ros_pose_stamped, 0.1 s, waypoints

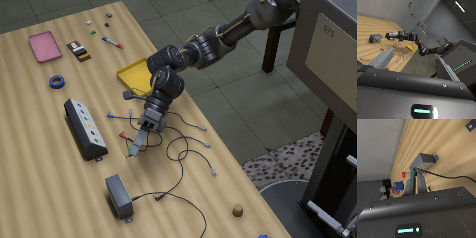R 604 -191 121, 74 45 -50, -14 -62 -77, 7. L 345 233 343, 21 -98 -7, -88 -21 43, 110. Camera 854 529 1111, -31 -58 -75, -88 47 0
right_pose: {position: {x: 0.6038, y: -0.1907, z: 0.1210}, orientation: {x: -0.835, y: 0.233, z: -0.338, w: 0.365}}
right_gripper: {position: 0.0065}
left_pose: {position: {x: 0.3446, y: 0.2331, z: 0.3431}, orientation: {x: 0.656, y: -0.323, z: 0.421, w: 0.537}}
left_gripper: {position: 0.1100}

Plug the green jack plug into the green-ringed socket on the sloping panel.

right_pose: {position: {x: 0.6019, y: -0.2862, z: 0.1648}, orientation: {x: -0.826, y: 0.326, z: -0.231, w: 0.398}}
right_gripper: {position: 0.0000}
left_pose: {position: {x: 0.3447, y: 0.2333, z: 0.3430}, orientation: {x: 0.656, y: -0.323, z: 0.420, w: 0.537}}
